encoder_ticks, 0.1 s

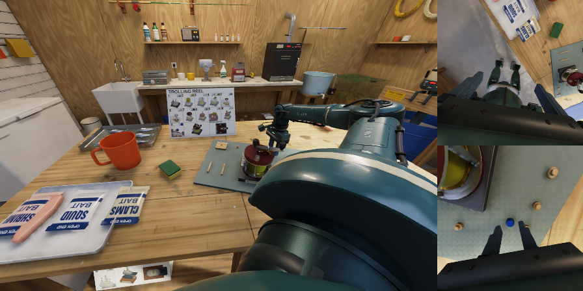R joints 55 98 -74 73 -79 74 -86, 283 -680 54, -1 1 -100, 87 -49 -1, 36. L joints 160 3 -121 63 -20 108 -130, 352 19 513, 0 0 -100, 0 -100 0, 110. Torso joints 448. Base. Head -47 35. Camera 89 -65 493, 55 -60 -57, -74 -68 0
2669,3166,1211,2882,1144,2893,1064,36,3864,2087,667,2764,1820,3275,572,110,448,0,0,2048,1508,2445

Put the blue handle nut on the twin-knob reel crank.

2667,3164,1207,2881,1146,2886,1065,36,3864,2086,667,2763,1820,3275,572,110,448,0,0,2048,1509,2445
